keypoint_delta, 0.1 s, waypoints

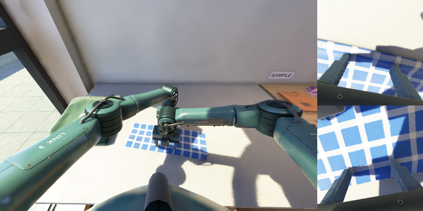R 33 519 306, 1 100 6, 98 0 -17, 74. L 46 519 412, -1 99 -15, 99 -1 -17, 75. Base. Head 0 41. Camera 1339, 0 66 75, 100 0 0

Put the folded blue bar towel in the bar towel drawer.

R500503500500500501500500501 L500503500500500500500500500 B500500500 E500504
